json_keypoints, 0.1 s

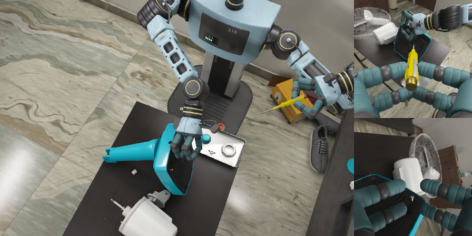R 674 111 210, 84 28 -47, 53 -23 82, 16, tips 19 -16 109, 19 16 109, -19 16 109, -19 -16 109. L 427 314 349, 57 -67 -48, -74 -67 5, 6, tips 19 10 107, 19 -12 107, -19 -5 108, -19 5 108. Camera 1023 210 1157, -44 -17 -88, -46 89 5
{"right": {"points": [573.1, 77.6, 266.4, 664.3, 115.5, 195.9, 683.3, 107.2, 225.1], "thumb": [18.6, -15.9, 109.2], "index": [18.6, 16.1, 109.1], "middle": [-18.6, 16.0, 109.0], "ring": [-18.6, -15.9, 109.2]}, "left": {"points": [358.8, 394.5, 406.6, 417.7, 305.6, 350.2, 436.7, 322.7, 348.8], "thumb": [18.5, 10.0, 106.9], "index": [18.6, -11.8, 106.7], "middle": [-18.6, -4.5, 107.7], "ring": [-18.6, 4.5, 107.7]}}

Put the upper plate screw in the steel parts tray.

{"right": {"points": [587.5, 77.3, 256.3, 678.8, 115.4, 185.9, 697.9, 107.0, 215.5], "thumb": [18.6, -16.0, 109.3], "index": [18.6, 16.5, 109.4], "middle": [-18.6, 16.4, 109.5], "ring": [-18.6, -16.1, 109.5]}, "left": {"points": [358.7, 394.7, 406.6, 419.7, 307.5, 350.1, 434.5, 320.9, 349.1], "thumb": [18.5, -2.9, 96.1], "index": [16.6, 7.2, 89.6], "middle": [-18.6, 15.4, 87.3], "ring": [-18.6, -15.4, 87.3]}}
